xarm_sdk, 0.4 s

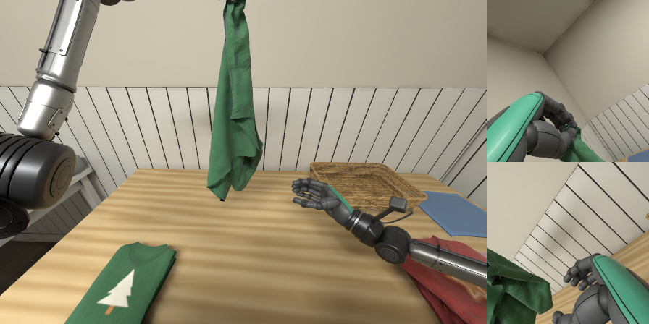R 497 -155 226, 21 98 -1, 97 -21 9, 47, tips 15 17 124, 21 78 125, 4 80 125, -12 79 121, -27 82 109. L 532 22 641, 8 -82 -57, -6 57 -82, 0, tips 18 -47 121, 24 -59 126, 5 -56 124, -12 -52 122, -27 -55 109. Base. Head 0 24. Camera 143 0 534, 86 0 -51, 0 -100 0
right.set_servo_cartesian([496.6, -154.6, 225.9, 96.2, -84.8, 161.5])
right.set_gripper_position(417)
right.move_thumb(15.0, 16.8, 124.1)
right.move_index(21.0, 77.8, 125.2)
right.move_middle(4.0, 80.0, 124.8)
right.move_ring(-12.1, 79.3, 121.3)
right.move_little(-27.1, 81.8, 109.2)
left.set_servo_cartesian([532.3, 21.8, 640.9, -124.8, -0.2, -174.5])
left.set_gripper_position(0)
left.move_thumb(18.4, -47.3, 121.2)
left.move_index(23.6, -58.9, 125.7)
left.move_middle(4.6, -56.0, 124.1)
left.move_ring(-12.3, -52.3, 122.0)
left.move_little(-27.0, -54.5, 109.4)
base.move(0.0, 0.0, 0.0)
head.move(-0.1, 24.1)

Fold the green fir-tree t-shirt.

right.set_servo_cartesian([491.0, -138.4, 230.8, 25.7, -76.5, 224.4])
right.set_gripper_position(332)
right.move_thumb(15.1, 25.8, 123.1)
right.move_index(21.0, 72.4, 125.2)
right.move_middle(4.0, 76.1, 124.8)
right.move_ring(-12.2, 73.9, 121.3)
right.move_little(-27.1, 75.8, 109.6)
left.set_servo_cartesian([532.2, 21.8, 641.0, -124.8, -0.2, -174.5])
left.move_thumb(19.9, -70.9, 107.6)
left.move_index(20.1, -39.3, 117.3)
left.move_middle(4.9, -49.1, 120.8)
left.move_ring(-12.3, -52.2, 122.0)
left.move_little(-27.1, -55.2, 109.4)
base.move(0.1, 0.0, 0.0)
head.move(0.0, 24.3)
